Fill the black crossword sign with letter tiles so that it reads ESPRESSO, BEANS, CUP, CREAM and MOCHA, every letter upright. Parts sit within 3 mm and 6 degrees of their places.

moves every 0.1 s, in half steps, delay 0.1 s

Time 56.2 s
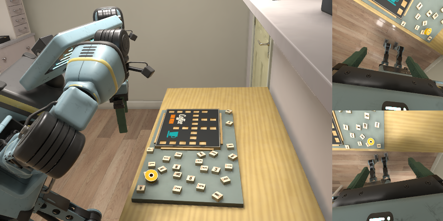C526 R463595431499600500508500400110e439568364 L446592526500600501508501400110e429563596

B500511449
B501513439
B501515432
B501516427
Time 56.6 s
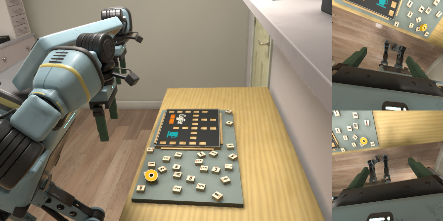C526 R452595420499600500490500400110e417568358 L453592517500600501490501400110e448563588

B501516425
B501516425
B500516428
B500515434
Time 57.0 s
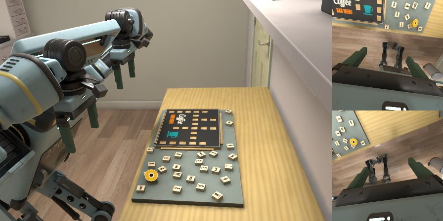C526 R439595410499600500471500404110e396568356 L458592505500600501471501404110e465563578

B501513442
B501510451
B500508463
B500505476
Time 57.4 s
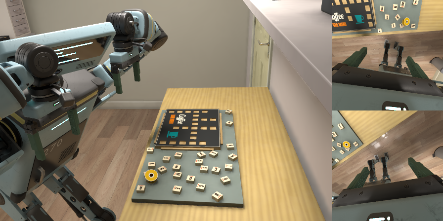C526 R425595404499600500454500411110e369568359 L461592494500600501454501411110e483563562

B500502489
hold
hold
L508510497500502500460 B500500500
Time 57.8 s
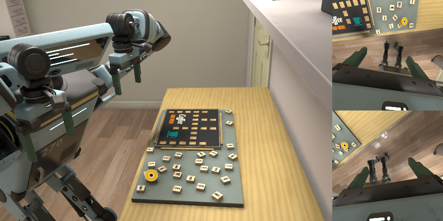C526 R424595404499600500453500412110e367568360 L461592492500600501453501412110e485563560

L517524492500506500460
L532548486500514500460
L545568476500520500469
L552586464500528500500
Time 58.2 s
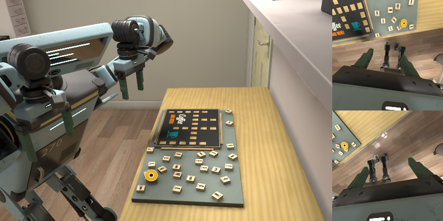C526 R423595404499600500453500412110e367568360 L466599490501600501446501416070e487567560

L551594452498536499500e529554473
L540600443497540501500e526554463
L527600437498544499500e524552454
L513602434498548499500e521554441
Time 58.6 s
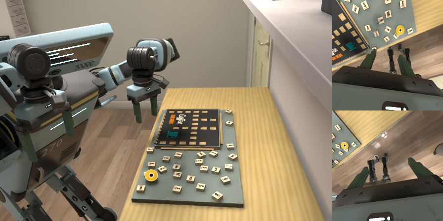C526 R424595404499600500452500412110e367568360 L476620480500600501426500433061e493579554

L500604433498548499500e517554440
L494602439498542499500e512552442
L490596448498536499500e509552449
L490580461498526499500e506542461
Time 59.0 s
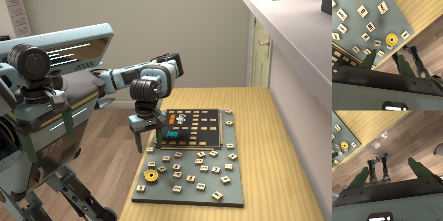C526 R424595404499600500452500412110e367568360 L477643466500600501408500461061e497591541

L495562472498518499500
L498544484500512500500
L498526490500508500500
L500518496
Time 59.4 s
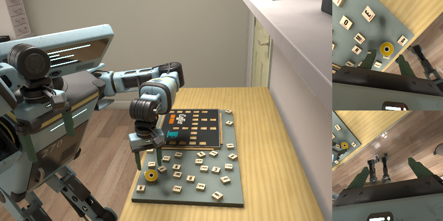C526 R424595404499600500452500412110e367569360 L475656460500600501403500474061e498599534

L501514498
L500510500
L500506500
L500504500
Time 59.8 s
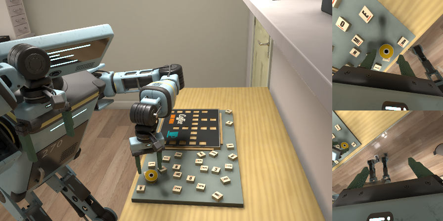C526 R424595404499600500452500412110e367569360 L475658460500600501403500474061e498600533

hold
hold
hold
L502504501506500502500
L502508501512500503500
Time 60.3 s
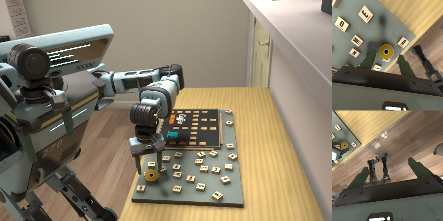C526 R424595404499600500452500412110e367569360 L475658460500600501403500474061e498601533

L503514503520500504500
L503518503526502505500
L504516502522502505500
L502512501514500504500
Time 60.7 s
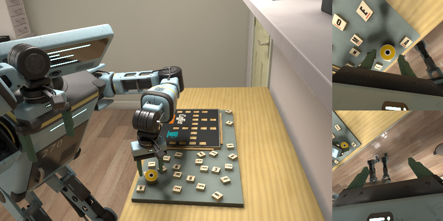C526 R424595404499600500452500412110e367569360 L476661461497599514403501475061e497601527

L500516504
L499524506
L499524506
L498516504
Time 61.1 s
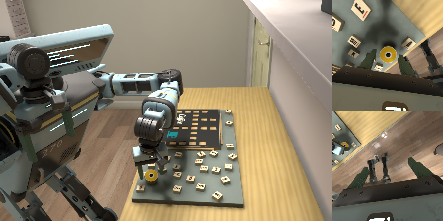C526 R424595404499600500452500412110e367569360 L476666462495598520403500475061e497604525

L499510502
hold
hold
L500500500500500500478
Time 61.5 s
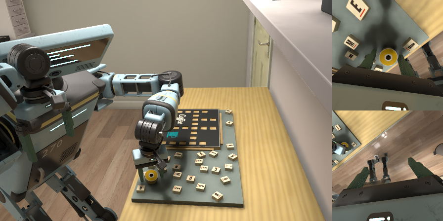C526 R424595404499600500452500412110e367569360 L476667462495598520403500475061e497605525

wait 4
L500500500500500500492
hold
hold
L500496500
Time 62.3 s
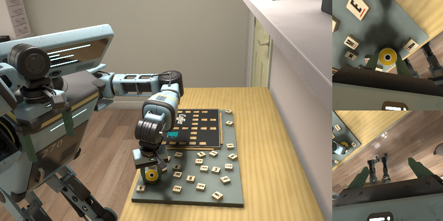C526 R424595404499600500452500412110e367569360 L476667462495598520403501475045e497605525

L500492500
L500486500e499486502
L501484498498500499500
L508482491488500497500
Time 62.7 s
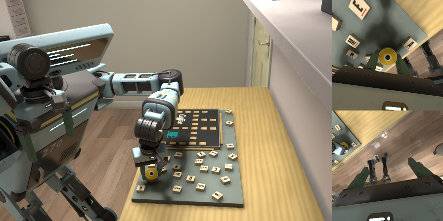C526 R424595404499600500452500412110e367568360 L476665462495598520403501475045e497604525

L516484483476500494500
L525494472458500491500
L528510464448500489500
L523518471456500490500
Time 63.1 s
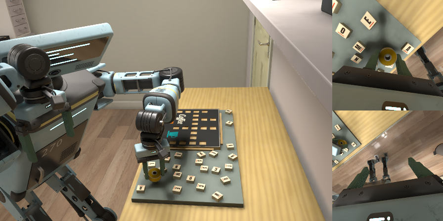C526 R423595404499600500452500412110e367568360 L481664456502600492403500475045e498605535

L514520482472500495500
L506522492
L502522496496500498500
L500518500
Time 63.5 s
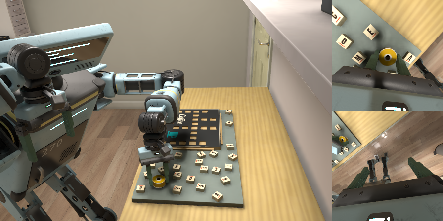C526 R424595404499600500452500412110e367568360 L483669454505598480403500475045e499609540

L499512502500500500510e500498500
hold
hold
hold
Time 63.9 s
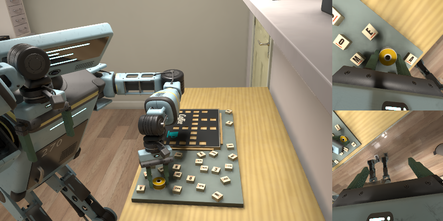C526 R423595404499600500452500412110e367568360 L483670454505598479403500475045e499608540

hold
hold
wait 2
L500482500
L498464499
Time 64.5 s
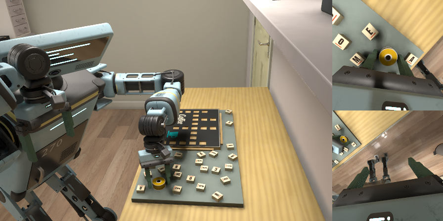C526 R424595404499600500452500412110e367568360 L483670454505598480403500475055e499608540

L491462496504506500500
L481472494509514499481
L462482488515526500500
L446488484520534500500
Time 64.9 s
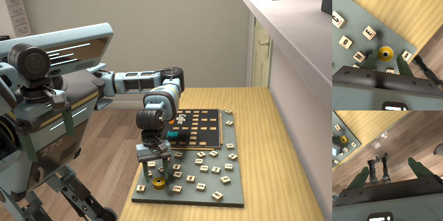C526 R423595404499600500452500412110e367568360 L481663453504598483402501480047e499605537

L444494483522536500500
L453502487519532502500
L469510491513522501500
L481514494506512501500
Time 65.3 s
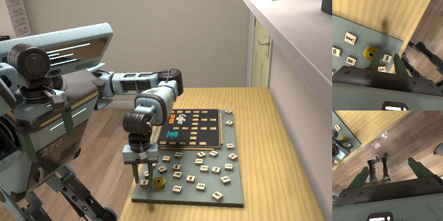C526 R423595404499600500452500412110e367568360 L469662450501600498400501508036e496603522

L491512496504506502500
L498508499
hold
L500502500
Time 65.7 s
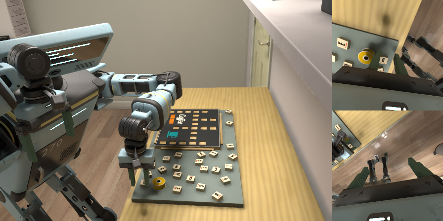C526 R424595404499600500452500412110e367568360 L467664449500600500401500512036e495604520

hold
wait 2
L503502508
L506502516e506496518
L511504526e507492529
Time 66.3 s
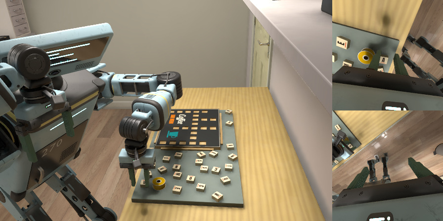C526 R423595404499600500452500412110e367568360 L468665450500600500401500511036e496604521

L513504530e508500532
L511504524e507500529
L506506518
L503506508
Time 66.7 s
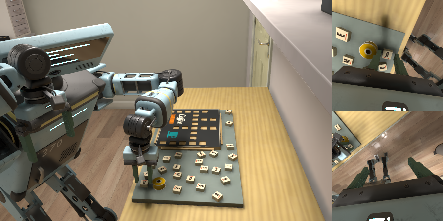C526 R424595404499600500452500412110e367568360 L470665455500600500401500511036e497604527

L501518503
L499522502
L499526502
L499528502
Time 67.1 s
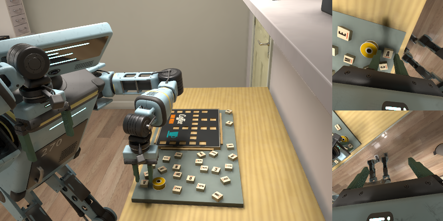C526 R423595404500600500453500412110e367568360 L470665456502600499401502511036e497604528

L499528502502500505464
hold
hold
hold
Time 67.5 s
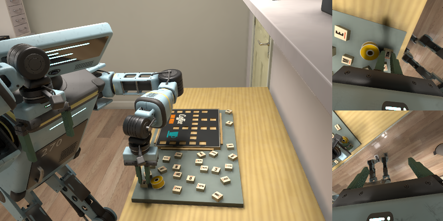C526 R423595404499600500452500412110e367568360 L470667456501600499401501512010e497604528

hold
hold
hold
hold
L496496500
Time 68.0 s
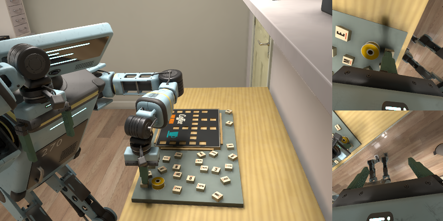C526 R423595404499600500452500412110e367568360 L471667456501600500401501511000e497605528

L496478500
L498468499500510500500
L500472500500522500532
L500482500500540500500
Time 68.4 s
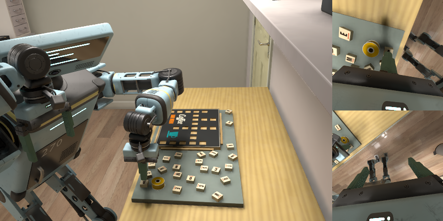C526 R423595404499600500452500412110e367568360 L470662456500600500402500519000e497602528

L502488501498560499500
L499494502498576499500e500492504
L499498502498586499500
L499500502499590497500
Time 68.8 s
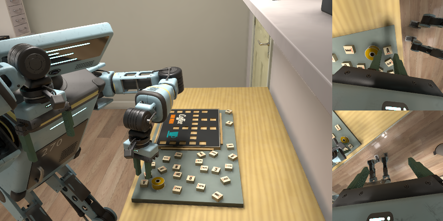C526 R423595404499600500453500412110e367568360 L470660456500600500425500567032e497601529

L499502502499590497500
L499500502498586499500
L499500502500580500500e501498503
L499506502500568500500
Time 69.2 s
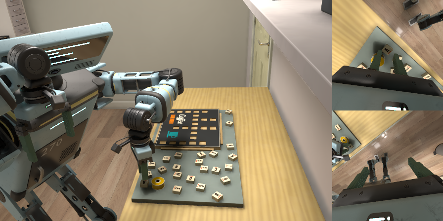C526 R424595404499600500452500412110e367568360 L470660457500600500474500596032e497603529

L498510499498552499500
L500514500498536499500
L499514502500520500500
L500512500500510500500
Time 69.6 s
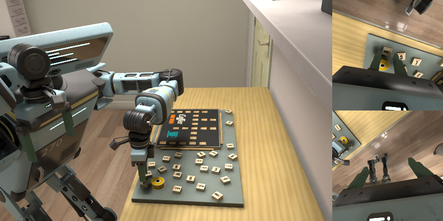C526 R424595404499600500452500412110e367568360 L470663457500600500509500600032e497604529

L500508500
L500504500
L500502500
hold
hold
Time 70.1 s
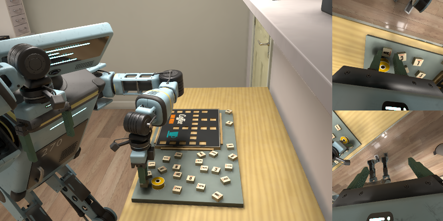C526 R424595404499600500452500412110e367568360 L470664457500600500511500599032e497605529

hold
L499512497500498500504
L498522495
L499522497
L500516500
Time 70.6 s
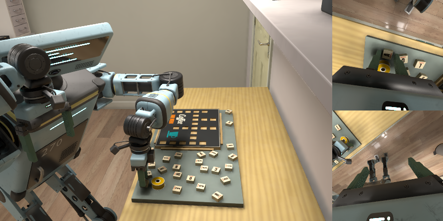C526 R424595404499600500452500412110e367568360 L470667456500600500510500599036e497607528

L500510500
hold
L500502500
L500502500500500500464
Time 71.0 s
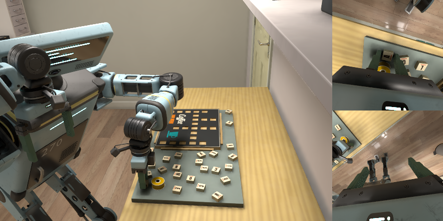C526 R424595404499600500452500412110e367568360 L470669456500600500510500599036e497608528

hold
hold
hold
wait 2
L500486500
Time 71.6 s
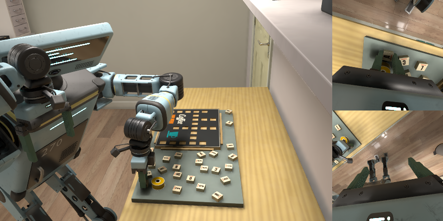C526 R424595404499600500452500412110e367568360 L470669456500600500510500599026e497608528

L501472503
L503466512500490500500
L509468530500478500500e505474530
L516472559502460501500
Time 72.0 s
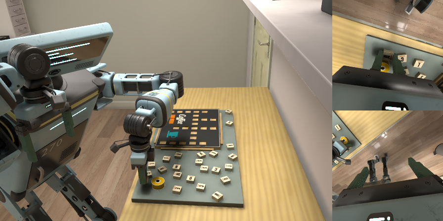C526 R423595404499600500452500412110e367568360 L470665457500600500507500600026e498606529

L523476588502442501500
L529482610502426501500
L533486623502416501500e491494633
L535492628502412501500e477494640
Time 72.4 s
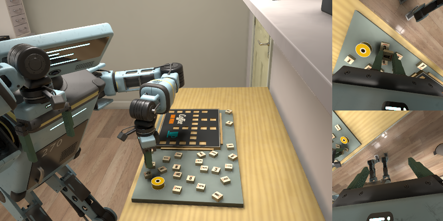C526 R424595404499600500452500412110e367568360 L475659478500600500459500591026e498602556

L533498627502414501500e464502641
L531500622502416501500e452504638
L528502612502422501500e445506620
L525504593502436501500e446508596
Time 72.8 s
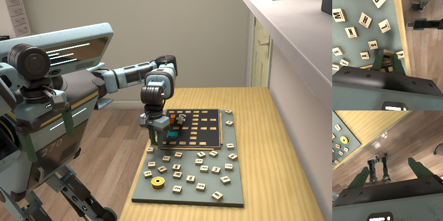C526 R424595404499600500452500412110e367568360 L482658505500600499413500549026e488602585

L521510574502450501500e453508575
L515512548502466501500e468508545
L508514527500480500500
L505516513500490500500
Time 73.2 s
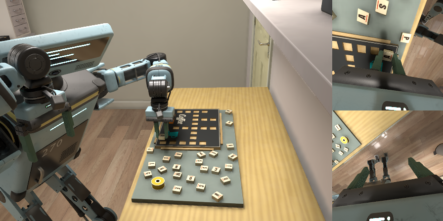C526 R423595404499600500452500412110e367568360 L485660520500600500401500517026e480604597

L501514503
L500510500
L500506500
L500504500
